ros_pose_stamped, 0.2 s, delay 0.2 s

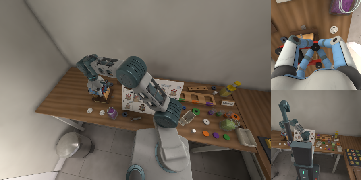R 364 503 159, 0 0 -100, -60 80 0, 25, tips 0 -23 156, 22 0 156, 0 21 156, -22 0 155. Base. Head 10 55. Camera 11 176 767, 56 10 -82, 17 -98 0
pose: {position: {x: 0.3639, y: 0.5028, z: 0.1592}, orientation: {x: 0.317, y: -0.949, z: 0.001, w: 0.001}}
gripper: {position: 0.0251}
thumb: {thumb_x: 0.0000, thumb_y: -0.0231, thumb_z: 0.1558}
index: {index_x: 0.0223, index_y: 0.0000, index_z: 0.1564}
middle: {middle_x: 0.0000, middle_y: 0.0210, middle_z: 0.1559}
ring: {ring_x: -0.0218, ring_y: 0.0000, ring_z: 0.1550}
base: {forward: 0.0000, left: 0.0000, turn_left: 0.000}
head: {pan: 0.175, tilt: 0.961}

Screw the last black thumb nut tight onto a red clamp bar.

pose: {position: {x: 0.3633, y: 0.5025, z: 0.1589}, orientation: {x: 0.698, y: -0.716, z: 0.001, w: 0.001}}
gripper: {position: 0.0256}
thumb: {thumb_x: 0.0000, thumb_y: -0.0232, thumb_z: 0.1558}
index: {index_x: 0.0217, index_y: 0.0000, index_z: 0.1566}
middle: {middle_x: 0.0000, middle_y: 0.0220, middle_z: 0.1559}
ring: {ring_x: -0.0202, ring_y: 0.0000, ring_z: 0.1542}
